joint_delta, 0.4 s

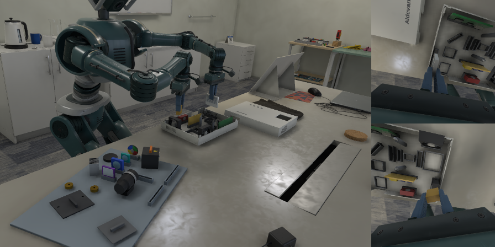R joints 76 18 -79 105 -101 99 87, 385 -8 126, -1 1 -100, -3 -100 -1, 29. L joints 87 48 -91 97 88 -87 25, 482 231 119, 0 0 -100, -41 -91 0, 7. Torso joints 331. Base. Camera 721 -1186 578, -23 89 -40, 96 28 7

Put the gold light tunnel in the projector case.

R495501496499494495499496 L456485481485465548494498 T505
